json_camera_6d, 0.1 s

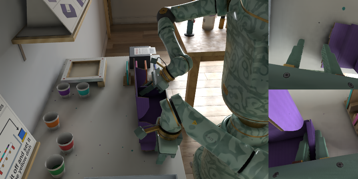R 36 9 1030, -76 53 38, -1 -59 81, 9. L 79 207 737, -13 73 67, -2 -68 73, 36. Base. Camera 1456, -4 -80 -60
{"right": {"position": [0.036, 0.009, 1.030], "rotation": [-0.654, -0.604, -0.455, -0.013, -0.592, 0.806], "gripper": 0.009}, "left": {"position": [0.079, 0.207, 0.737], "rotation": [-0.991, -0.082, -0.105, -0.021, -0.680, 0.733], "gripper": 0.036}, "base": [0.000, 0.000, 0.000]}

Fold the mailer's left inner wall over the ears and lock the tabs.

{"right": {"position": [0.036, 0.012, 1.033], "rotation": [-0.646, -0.611, -0.458, -0.011, -0.592, 0.806], "gripper": 0.007}, "left": {"position": [0.079, 0.222, 0.748], "rotation": [-0.991, -0.075, -0.109, -0.022, -0.717, 0.697], "gripper": 0.036}, "base": [0.000, 0.000, 0.000]}
